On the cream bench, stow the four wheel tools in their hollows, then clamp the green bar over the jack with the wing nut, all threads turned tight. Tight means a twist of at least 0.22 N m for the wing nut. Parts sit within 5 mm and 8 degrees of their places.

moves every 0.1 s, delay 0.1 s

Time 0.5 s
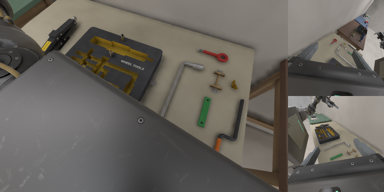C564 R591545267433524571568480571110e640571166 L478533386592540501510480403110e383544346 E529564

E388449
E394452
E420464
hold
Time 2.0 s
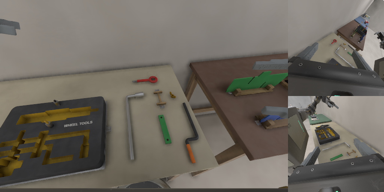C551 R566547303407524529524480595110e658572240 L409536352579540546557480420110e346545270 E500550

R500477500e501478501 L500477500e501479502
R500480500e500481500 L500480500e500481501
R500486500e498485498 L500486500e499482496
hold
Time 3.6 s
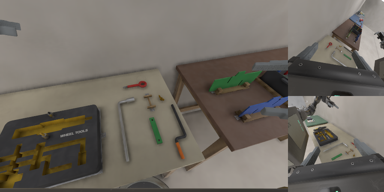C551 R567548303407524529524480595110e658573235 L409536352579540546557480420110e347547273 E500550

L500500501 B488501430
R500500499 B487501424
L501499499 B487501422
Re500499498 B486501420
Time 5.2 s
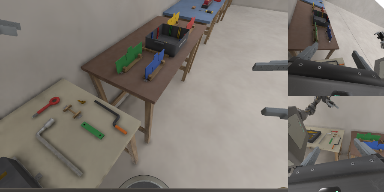C551 R567548303407524529524480595110e658573238 L409536352579540546557480420110e346547271 E500550

Re499504505
hold
L500500500
hold
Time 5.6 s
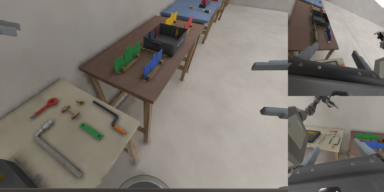C551 R566548303407524529524480595110e658574240 L409536352579540546557480420110e346547270 E500550

hold
hold
L496509502494496497460
L492518504488492493460
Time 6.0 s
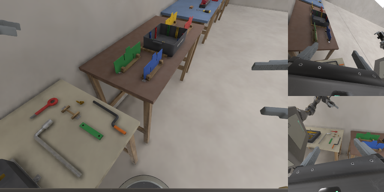C551 R566548303407524529524480595110e658574240 L409537352579540546557479421110e346547270 E500550

L488527506482488489460
L485532507477484487460
L484536508474481486460
L483537509474479485460
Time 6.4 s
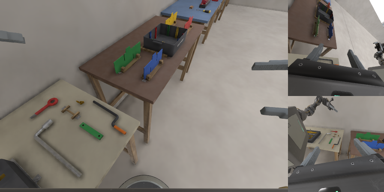C551 R566548303407524529524480595110e658574240 L404549355576542550565449444069e344550264 E500550

L483537509474478486466
L482537508474478487500
L482538508474477487500
L482538509474477487500
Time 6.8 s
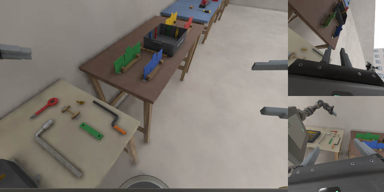C551 R566548303407524529524480595110e658574240 L396565359568547556562422490028e343552259 E500550

L482537508474477488500
L482537508473476489500
L483536507474476490500
L484536507474476490500
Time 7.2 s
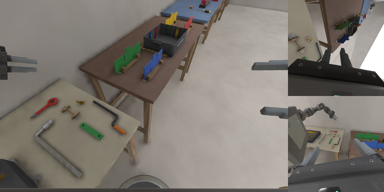C551 R566548303407524529524480595110e658574240 L389580362558558557543419540028e344555262 E500550

L483536506473475491500
L484534506473475493500
L485534505474475494500e508504525
L485534504474474495500e508496523
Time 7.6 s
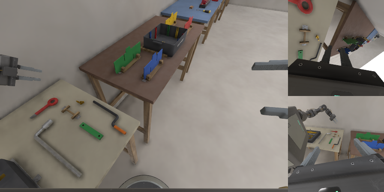C551 R566548303407524529524480595110e658574240 L382595365546573550511439578028e347558272 E500550

L485533504474473497500e510493526
L485531503475473498500e511491529
L485532503476472500500e513490529
L485531503477471502500e515489532
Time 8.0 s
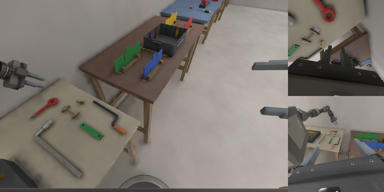C551 R566548303407524529524480595110e658573240 L375609366533587535474472593028e352555283 E500550

L486531503478471504500e518489536
L486531502479470506500e521489537
L486530501480471507500e525488538
L487528501483472509500e527491536
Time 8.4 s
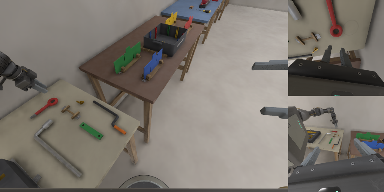C551 R566548303407524529524480595110e658574240 L369623367516597516437497578028e361550298 E500550

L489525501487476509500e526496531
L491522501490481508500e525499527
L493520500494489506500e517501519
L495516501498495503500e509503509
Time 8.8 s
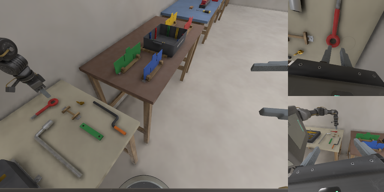C551 R566548303407524529524480595110e658574240 L365633368502600501416501554028e371550310 E500550

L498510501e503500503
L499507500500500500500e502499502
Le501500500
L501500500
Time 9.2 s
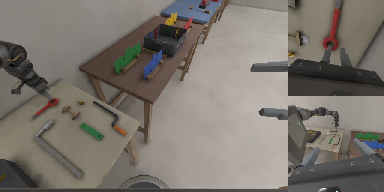C551 R566548303407524529524480595110e658574240 L364638368500600500415500552028e372550311 E500550

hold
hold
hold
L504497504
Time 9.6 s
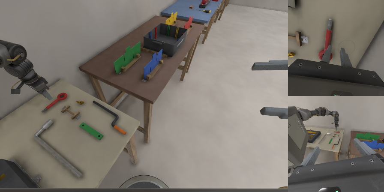C551 R566548303407524529524480595110e658574240 L364637368500600500415500552028e372550311 E500550

L509495508
L510497509
L508501507
L504503504
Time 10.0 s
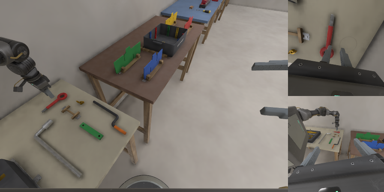C551 R566548303407524529524480595110e658574240 L367636371500600500415500552028e375549313 E500550

L502503502
L500502500
hold
hold
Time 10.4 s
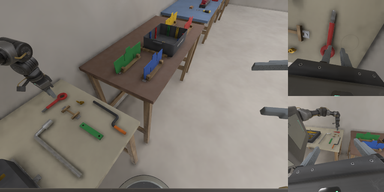C551 R566548303407524529524480595110e658574240 L368637372500600500415500552028e376550314 E500550

L500500500
hold
hold
L506497506500499501500
L511495513
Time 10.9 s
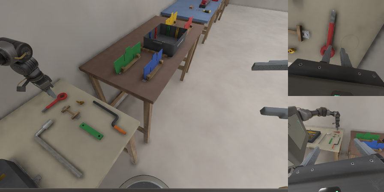C551 R566548303407524529524480595110e658574240 L369637373500600500414500552028e377550315 E500550

L513497515499499500500
L511501512499499500500
L507503507
L502503503
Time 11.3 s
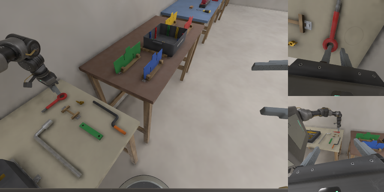C551 R566548303407524529524480595110e657574240 L373637377499600499414500551028e384551320 E500550

L500502501
hold
L501500500
hold
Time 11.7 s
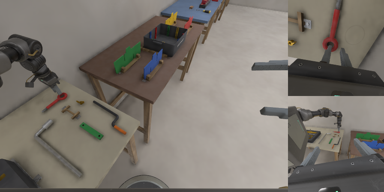C551 R566548303407524529524480595110e658574240 L373637378500600499414500551028e385551321 E500550

hold
hold
L500508500
L500516500501499499500
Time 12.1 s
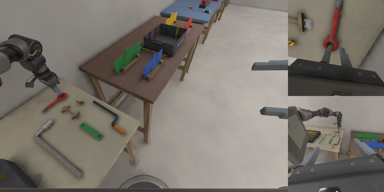C551 R566548303407524529524480595110e658574240 L373638378500600500414500551028e385552321 E500550

L500517500
L500513499
L500508500
L500505500
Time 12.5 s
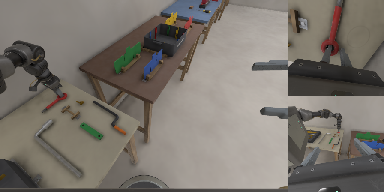C551 R566548303407524529524480595110e658574240 L373644378500600500413500550028e385556321 E500550

hold
hold
hold
L500500500500500500472
hold
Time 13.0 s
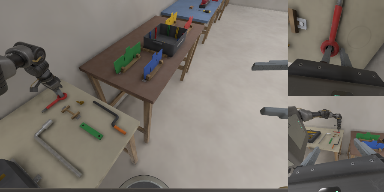C551 R566548303407524529524480595110e658574240 L374645378500600500413500550028e385556321 E500550

hold
hold
hold
hold
L500488500500503500500
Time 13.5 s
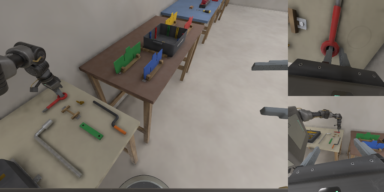C551 R566548303407524529524480595110e658574240 L374645378500600500413500550021e386556321 E500550

L500477499500507500500e492479496
L501471498500515500500e491475496
L503471496500523500500
L506472494499528500500
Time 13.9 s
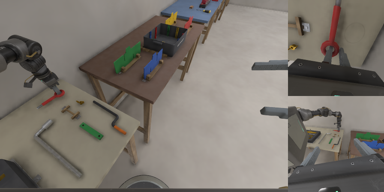C551 R566548303407524529524480595110e658574240 L374635377500600501425500567021e382547319 E500550

L508474491499530500500
L511478487499531500500
L513480484500530500500
L516483483500530500500
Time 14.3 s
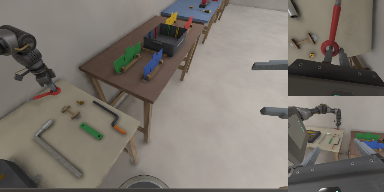C551 R566548303407524529524480595110e658574240 L378625372500600500462500593021e376539313 E500550

L517486482499530500500
L518489481499531500500
L518491480500531500500e490487488
L519492480500530500500e491487488
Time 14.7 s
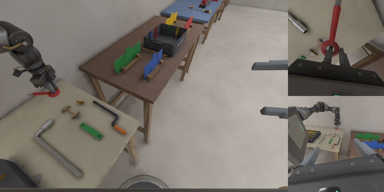C551 R566548303407524529524480595110e658574240 L386621364500600500506500600021e371534308 E500550

L519493479499530500500
L519495480499530500500
L518496480500530500500
L518496479500530500500
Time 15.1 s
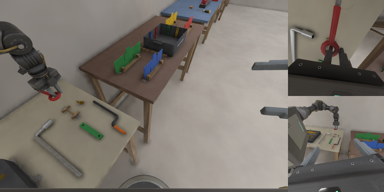C551 R566548303407524529524480595110e658574240 L393619356500600500549500587021e368531304 E500550

L519495479500531500500
L519495480500530500500
L519495480500530501500e500491497
L518494481500529501500e501490498
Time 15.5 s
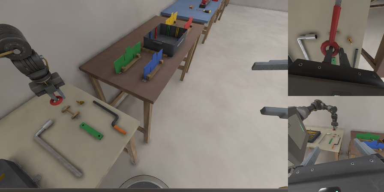C551 R566548303407524529524480595110e658574240 L401617347500600500582500557021e366528302 E500550

L517494482499528500500e500493498
L515494483499524500500e500494498
L514494485500518500500
L513494487500511500500
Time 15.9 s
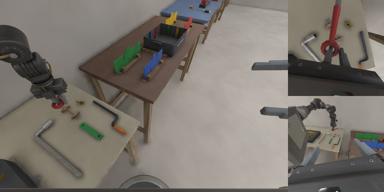C551 R566548303407524529524480595110e658574240 L408615340500600500597500525021e366526301 E500550

L511493489500505500500
L507494492
L504496495
hold
